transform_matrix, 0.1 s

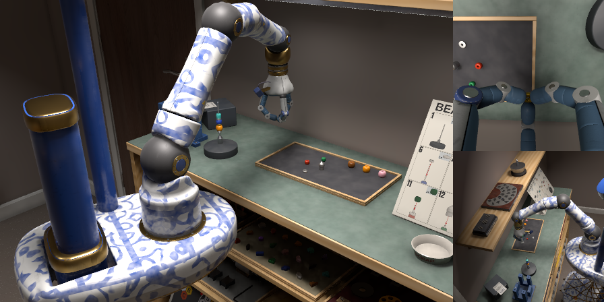R 509 259 123, 0 0 -100, 17 98 0, 8, tips 0 -12 132, 10 6 132, -11 6 133. Base. Camera -231 -987 694, 37 83 -42, 90 -43 -5
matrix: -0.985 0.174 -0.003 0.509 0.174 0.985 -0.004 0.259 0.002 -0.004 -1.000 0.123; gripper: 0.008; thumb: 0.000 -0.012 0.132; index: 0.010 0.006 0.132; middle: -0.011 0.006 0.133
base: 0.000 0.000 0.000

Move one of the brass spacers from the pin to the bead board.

matrix: -0.984 0.176 0.004 0.543 0.176 0.984 -0.004 0.228 -0.004 -0.003 -1.000 0.099; gripper: 0.000; thumb: 0.000 -0.008 0.129; index: 0.004 0.003 0.128; middle: -0.004 0.002 0.128
